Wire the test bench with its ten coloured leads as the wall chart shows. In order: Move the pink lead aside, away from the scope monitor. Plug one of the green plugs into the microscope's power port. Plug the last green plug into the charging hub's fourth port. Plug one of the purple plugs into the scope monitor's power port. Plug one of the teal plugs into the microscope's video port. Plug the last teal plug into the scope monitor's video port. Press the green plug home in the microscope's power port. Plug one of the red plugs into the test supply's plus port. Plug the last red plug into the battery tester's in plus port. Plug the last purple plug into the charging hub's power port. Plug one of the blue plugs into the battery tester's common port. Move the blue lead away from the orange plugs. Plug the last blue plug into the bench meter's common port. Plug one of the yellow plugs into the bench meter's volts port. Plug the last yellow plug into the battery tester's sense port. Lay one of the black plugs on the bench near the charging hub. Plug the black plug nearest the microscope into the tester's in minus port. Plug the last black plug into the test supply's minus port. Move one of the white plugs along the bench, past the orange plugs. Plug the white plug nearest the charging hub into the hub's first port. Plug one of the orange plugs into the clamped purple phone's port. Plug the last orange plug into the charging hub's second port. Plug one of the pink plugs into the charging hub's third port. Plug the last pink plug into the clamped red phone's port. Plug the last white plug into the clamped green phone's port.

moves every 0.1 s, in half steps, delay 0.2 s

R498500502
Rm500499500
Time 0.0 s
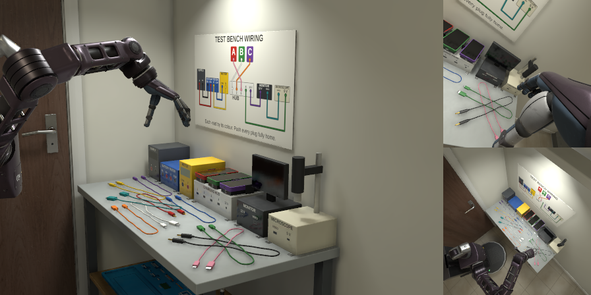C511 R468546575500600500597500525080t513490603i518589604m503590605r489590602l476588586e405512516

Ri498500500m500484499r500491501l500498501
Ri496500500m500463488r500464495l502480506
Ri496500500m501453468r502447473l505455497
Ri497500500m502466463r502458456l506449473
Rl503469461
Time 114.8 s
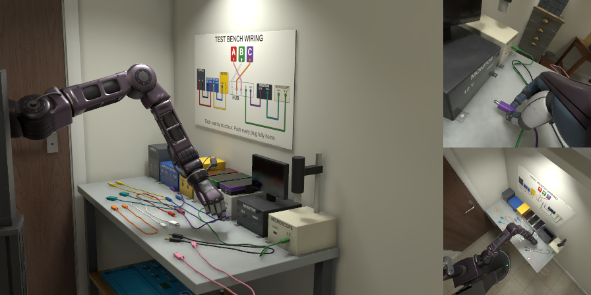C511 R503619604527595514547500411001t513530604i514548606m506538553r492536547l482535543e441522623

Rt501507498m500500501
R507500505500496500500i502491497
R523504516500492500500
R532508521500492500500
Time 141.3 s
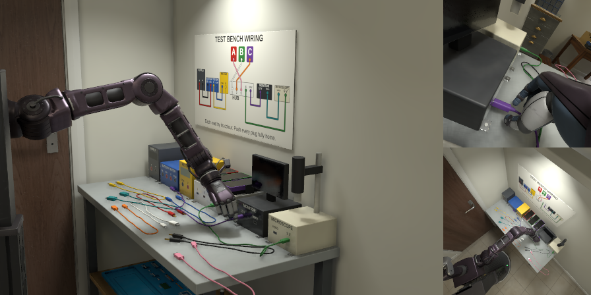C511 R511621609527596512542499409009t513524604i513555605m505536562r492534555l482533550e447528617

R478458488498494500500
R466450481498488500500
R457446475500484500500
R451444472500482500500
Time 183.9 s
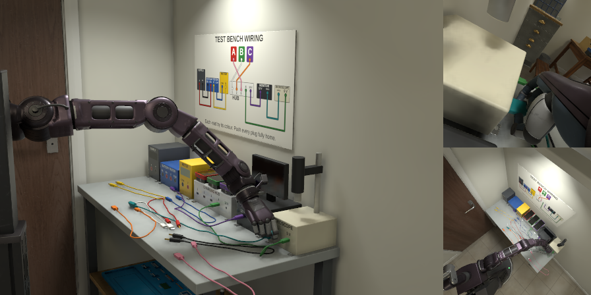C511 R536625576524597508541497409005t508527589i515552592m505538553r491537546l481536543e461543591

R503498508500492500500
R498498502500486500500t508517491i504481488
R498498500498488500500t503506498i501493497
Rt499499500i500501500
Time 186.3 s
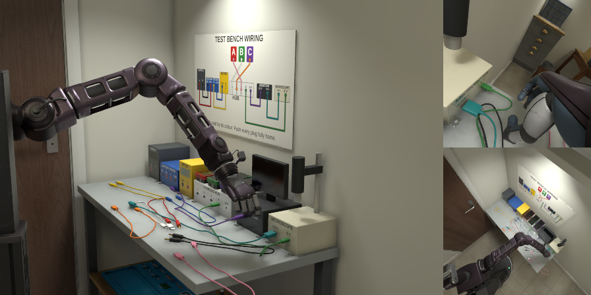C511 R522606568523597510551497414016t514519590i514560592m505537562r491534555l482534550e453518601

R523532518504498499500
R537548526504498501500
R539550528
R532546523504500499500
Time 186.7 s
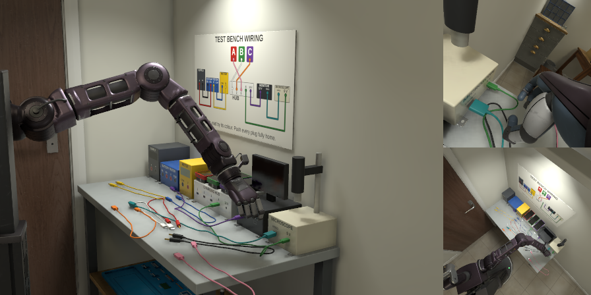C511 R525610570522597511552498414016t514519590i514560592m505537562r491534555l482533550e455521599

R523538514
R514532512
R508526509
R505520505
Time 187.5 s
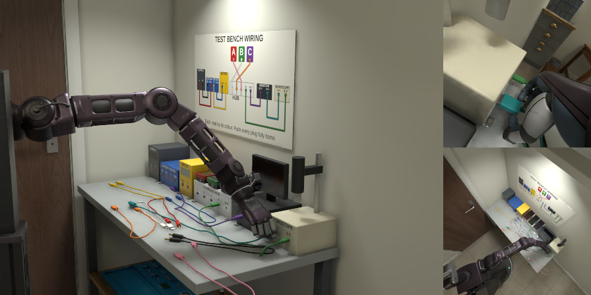C511 R533624575522597513552500414016t514519590i514560592m505537562r491534555l482533550e460537594

hold
Rt501505500i501495500
hold
Ri501495500
Ri500495500
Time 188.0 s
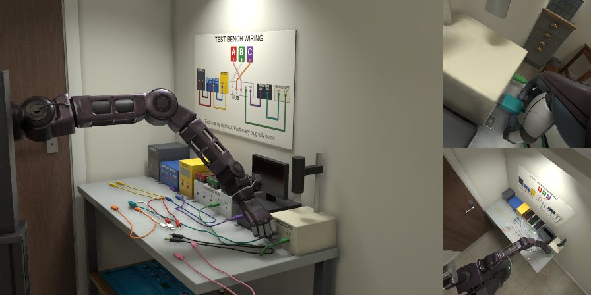C511 R534625575522597513552500414015t514520590i514558592m505537562r491534555l482533550e460538593

Rt500497500i500499500
Rt500507496i501491495m500500499r500500499l500500499
Rt502518491i504484489m500500497r500500497l501500498
Rt503524488i505480486
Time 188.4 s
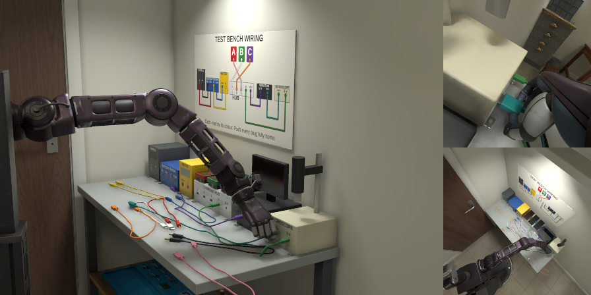C511 R534625575522597513552500414010t514522591i515554592m505537562r491534555l482533550e460538593

Rt503522488m500500497l501500498
Rt503524487i505479487m500500497r500500498l501500498
Ri505478486r500500498
Rm500500497r500500498l500500498
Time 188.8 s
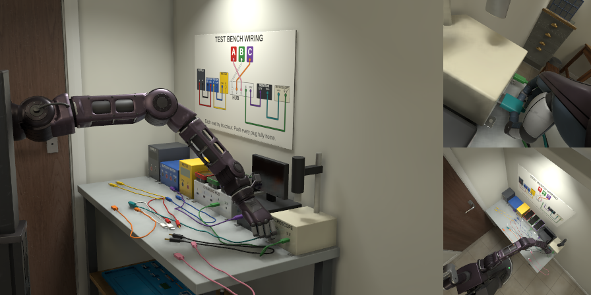C511 R534625575522597513552500414007t514524590i515552590m505537560r492534553l482533548e460538593

hold
Rt503523485m500500498r500500498l500500498
R501500504500504500500m500500498r500500498
R503500506500508500500
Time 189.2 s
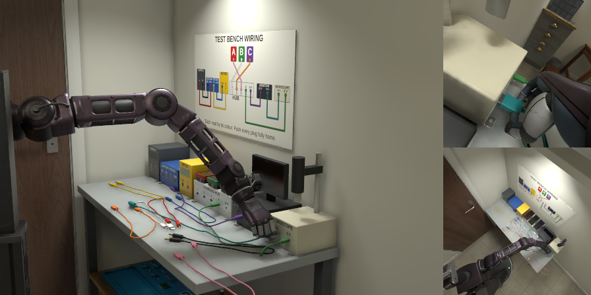C511 R534624575522597513552500415007t514525590i515552591m505537555r492533551l482533546e460538594

R505498507500510500500
R505498507500510500500t504523486m500501499r500501499l500501499
hold
hold
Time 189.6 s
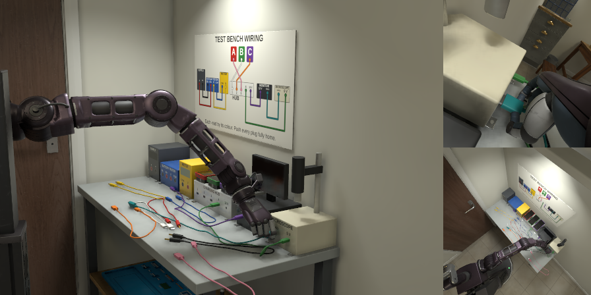C511 R534624576522597512547500412006t512526590i515553592m505537554r492533549l482533544e460539593

hold
Rt506522486i505478484r500501499l500501499
hold
R503496508500502498500
R504496510500504498500
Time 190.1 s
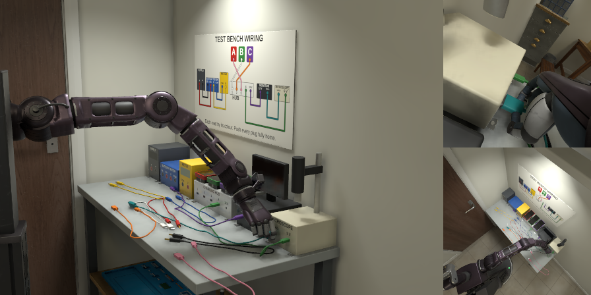C511 R534625576522597512545500411006t512526590i515552591m505538553r492534548l482534543e461540593

R504496510500504500500r499501499
R505498507500502500500
R505498507502502500500
R506496509502502498500
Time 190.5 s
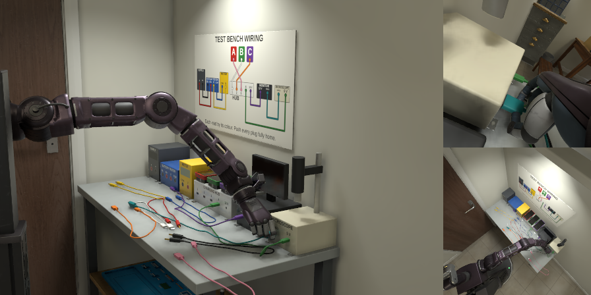C511 R534625576523597511543500410006t512526590i515553591m505538553r491536547l482535543e461540593

R506496511500502498500
R508496509
R508496509500500500500
R506496511
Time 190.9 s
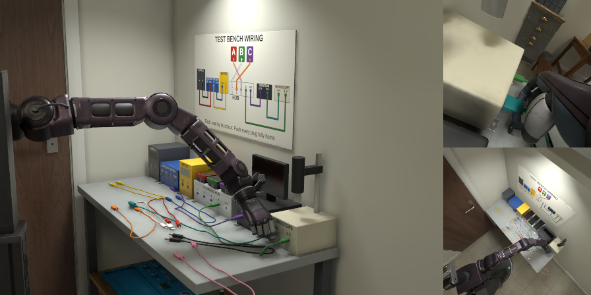C511 R534625576523597511541500409006t511526590i515553591m505538553r491536547l482535543e461541592

Rt508522487i505478485
R508496509
hold
R508496513
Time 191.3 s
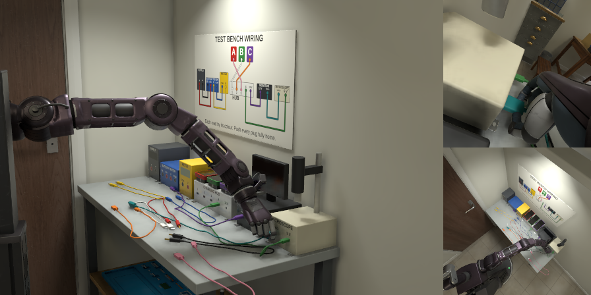C511 R534625576523597510541500409006t511526590i515553591m505538553r491536547l482535543e461541592

hold
R510496511t509522487
hold
R508494513
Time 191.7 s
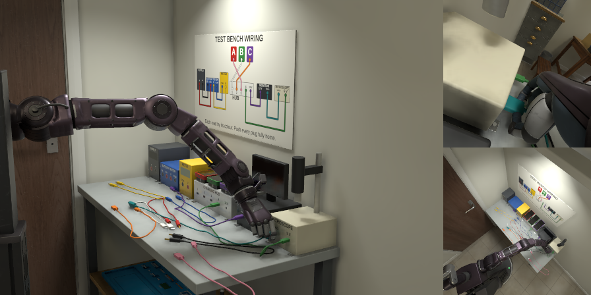C511 R535625576523597510541500409006t510526590i515553591m505538553r491536547l482535543e461541592

hold
R510496512
R512496512
Rt507521487i505478484
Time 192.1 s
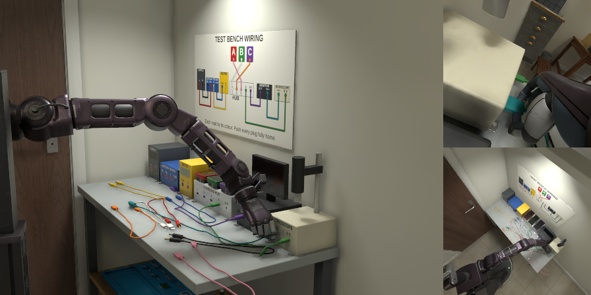C511 R535625576523597510541500409006t511526590i515553591m505538553r491536547l482535543e461542592

R511494514
hold
hold
hold
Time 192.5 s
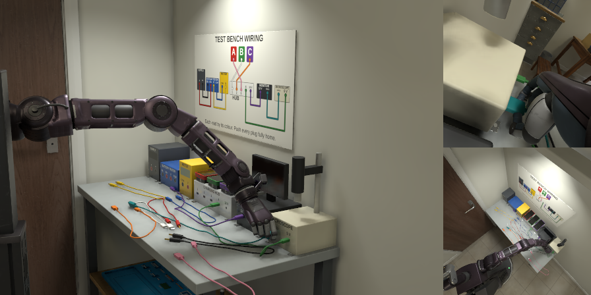C511 R535625576523597510541500409006t509527589i515553591m505538553r491536547l482535543e461542591

R503496506500492500500
R500498502500484500500t506517491i504482489
R498498502t502506497i501493497
Rt499499500i500501500
R501500504500498500500t499497500i500502500
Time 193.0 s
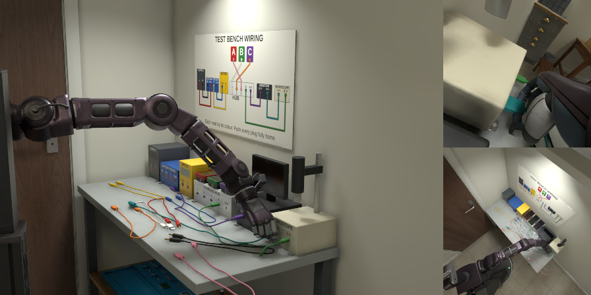C511 R535625576522597512545500411006t510527589i515553591m505538553r491536547l482535543e461541592

Rt499495500i500503500
Rt502492501i499505499m500499504r500499503l500499503
Rt504494501i499505500m500499506
Rt504498501i499502500m500499506r500499506l501499505
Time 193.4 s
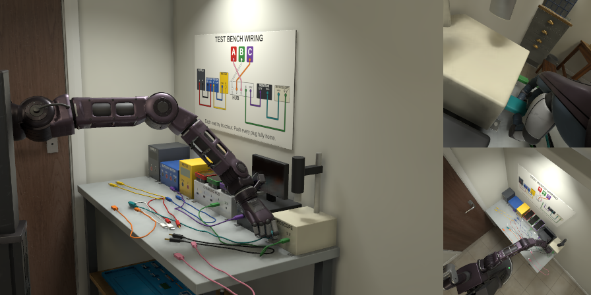C511 R535625576522597512547500412010t509524589i515556592m505538553r491536547l482535543e461540592

R496494499t503500500m500500505r500499503l500500503
R494486499t502501500r500500502l500500502
R489474498m500500502r500500502l500500501
R483464495
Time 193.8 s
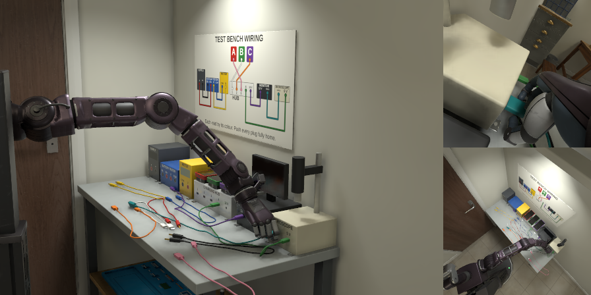C511 R535625576522597512547500412017t512518591i514560591m505536559r491534552l482534547e461540592

R476458488500498500500m500500501l501500501
R464450480500496500500r500500502
R453446471498494500500
R446444469498494500500l500500501
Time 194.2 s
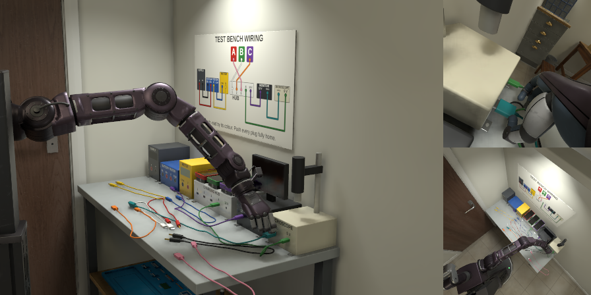C511 R532619575522597512548500412016t514519590i514560591m505536562r491534554l482534549e459533595

R451450472500496500500
R469468483l500499501
R487488494
hold
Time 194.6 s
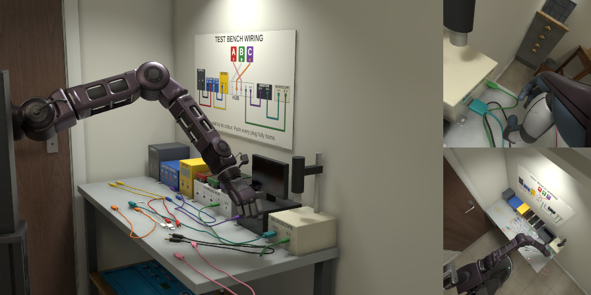C511 R523608569522597513551500414016t514519590i514560591m505536562r491534555l482534550e454519599

hold
hold
R516520513
R535540525500498500500
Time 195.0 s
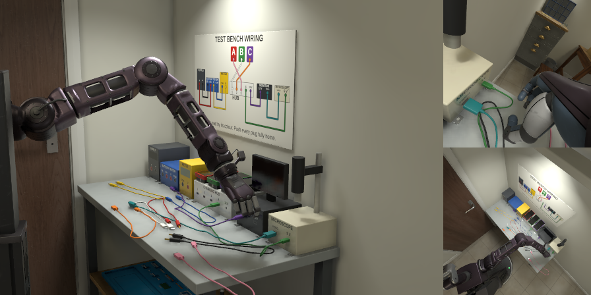C511 R522606568522597513551500414016t514519590i514560591m505536562r491534556l482533550e454517599

R543552529
R539548526
R528540520500500498500
R518534513
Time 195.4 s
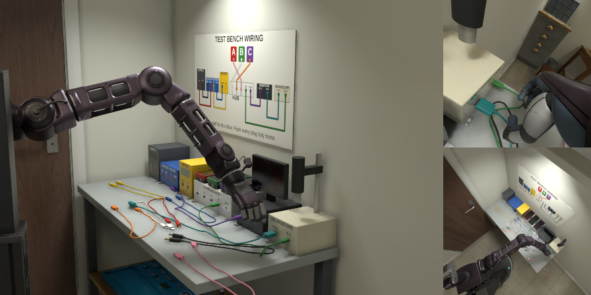C511 R528613572521597513552500415016t514519590i514560591m505536562r491534556l482533550e457525597

R512530510
R507524507
R503518504
R500514502
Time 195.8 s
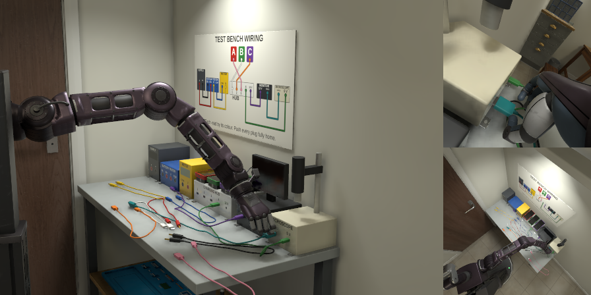C511 R533621575522597513552500415016t514519590i514560591m505536562r491534556l482533550e459535595

hold
hold
R498498502
Rt501505500i501495500
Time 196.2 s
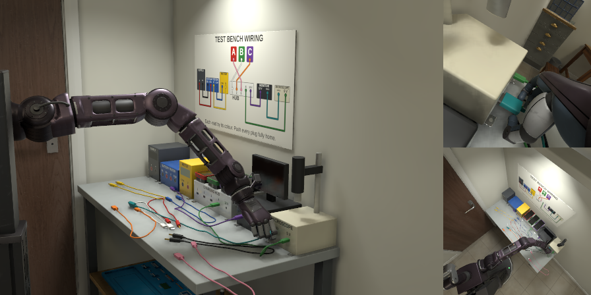C511 R533625575522597513552500415016t514519590i514560591m505536562r491534556l482533550e460538594

hold
Ri501495500
Rt500502500i500495500
Rt500498500i500499500
Rt500507497i501491496m500500499r500500499l501500499
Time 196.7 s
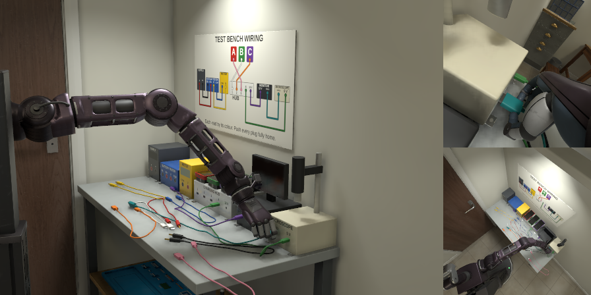C511 R534625576522597513552500415010t515523591i515555592m505536562r491534556l482533550e460538594

Rt502517491i504484489m500500497r500500497l501500498
Rt503523487i505479485
Ri505480487m500500497l501500498
Rt503523487i505479486m500500497r500500498l501500498
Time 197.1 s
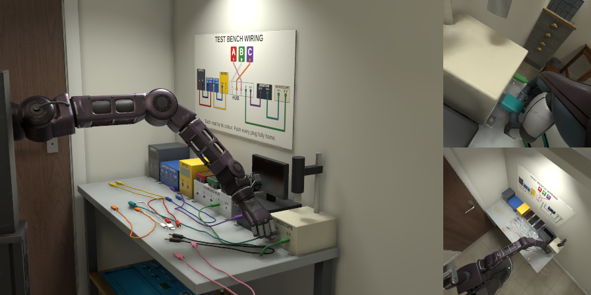C511 R534625576522597513552500415007t515524590i515552591m505536561r491534554l482533549e460538594

Rr500500498
Ri505478486m500500497r500500498l500500498
hold
Rm500500498r500500498l500500498
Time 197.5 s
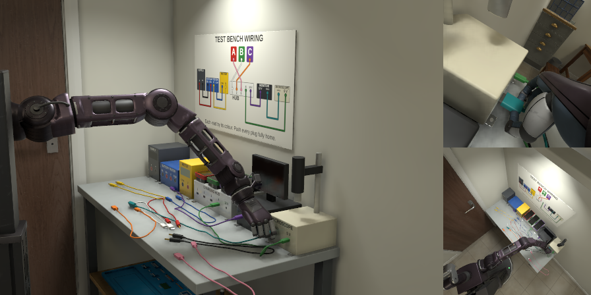C511 R533625576522597513552500415006t515526590i515553591m505537557r492534552l483533547e460538594

R500498502500504500500m500500498r500500498
R503498504500508500500
R505498505500510500500
R505498507500510500500m500501499r500501498l500501499
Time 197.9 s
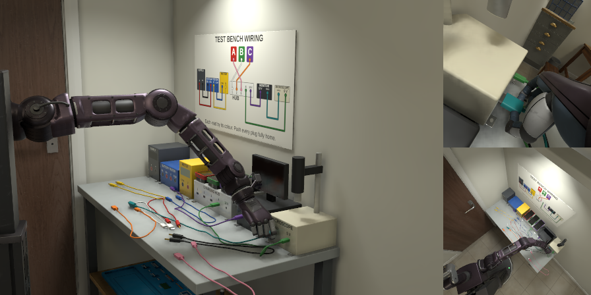C511 R534625576522597513551500414006t514526590i515553591m505537555r492534550l482533545e460538594

hold
hold
hold
R503498508500502498500
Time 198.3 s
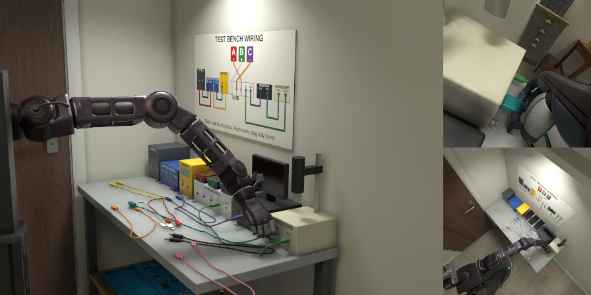C511 R534625576522597511545500411006t512526590i515553591m505538553r492535548l482534543e460540593

R503498508500504498500
R505498505502504500500
R507498505500504500500
R505498507
R504498510
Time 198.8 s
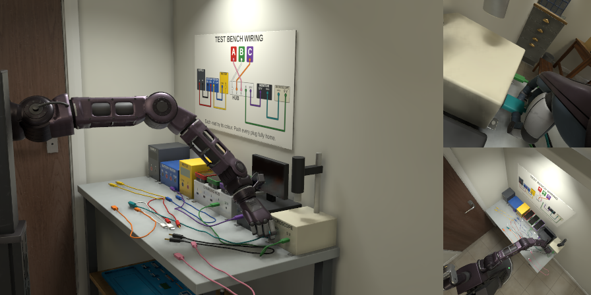C511 R534625576523597511543500410006t511526590i515553591m505538553r492535548l482534543e460540593

R504496510502502500500
R505496507
R505498507
R506498509t509522486r500501499l500501499
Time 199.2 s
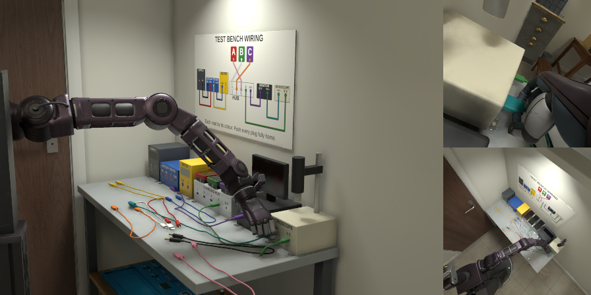C511 R534625576523597510542500409006t511526590i515553591m505538553r492535548l482534543e461541593

hold
R508496509
hold
R508496511
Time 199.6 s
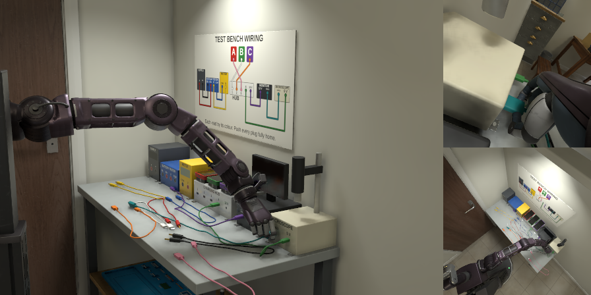C511 R534625576523597511541500409006t511526590i515553591m505538553r492535547l482535543e461541593

R508496511
R510496509
R505498507
R505498507
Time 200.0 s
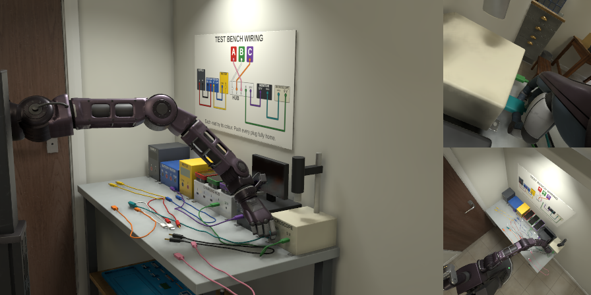C511 R535625576523597511541500409006t512526590i515553591m505538553r492535547l482535542e461542592

hold
R507498507
hold
hold
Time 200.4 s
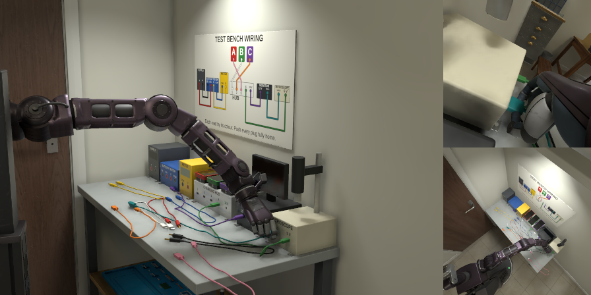C511 R535625577523597511541500409006t512526590i515553591m505538553r492535547l482535542e461542592

hold
R503498506500490500500
R498498502500484500500t507518491i504483490r500501500
R498498502500488500500t502506498i501493498r500501500
Rt499499500i500501500r500499500
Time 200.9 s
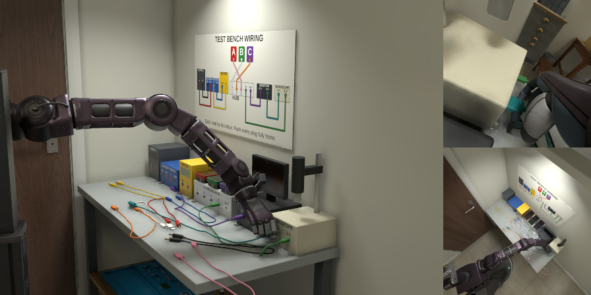C511 R535625577522597511545500410006t513526590i515553591m505538553r492535547l482535542e461542592

Rt498497500i500503500r500499500
Rt499495499i500504499
Rt500493501i499505500m500499504r500499503l500499501
Rt501496500m500499506l500499504
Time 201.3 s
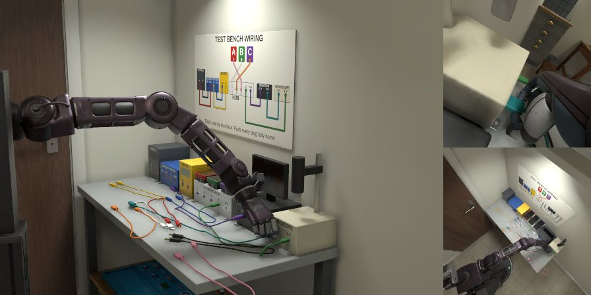C511 R535625577522597512548500412010t512523590i515556591m505538553r492535547l482535542e460540593

Rm500499506r500499506l500499503
R496496499t502500500m500500505l501499505
R493486497
R491476497m500500502r500500502l500500503
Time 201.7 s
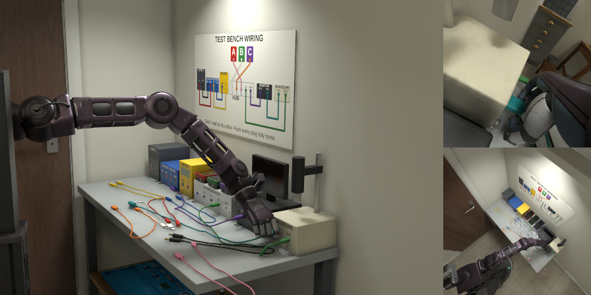C511 R535625577522597512548500412017t513518590i514560592m505536559r492534550l482534545e460540593

R485464494500498500500r500500502
R476458488m500500501l500500501
R462450480500496500500
R453446473498494500500
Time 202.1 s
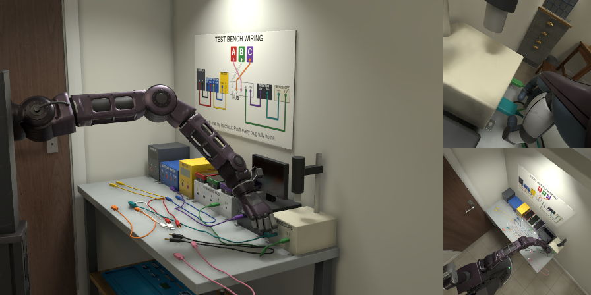C511 R533619576522597513548501412017t514518590i514560592m505536562r492534555l482533549e459535595

R448444470498494500500
R453448471500496500500
R469468483
hold
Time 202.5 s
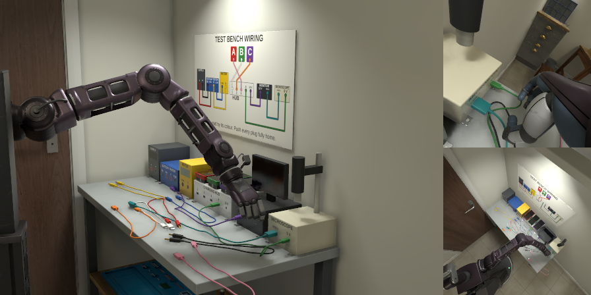C511 R524609570522597513552500414017t514518590i514560592m505536562r492534555l482533550e455522599

hold
hold
hold
R496494503500498500500
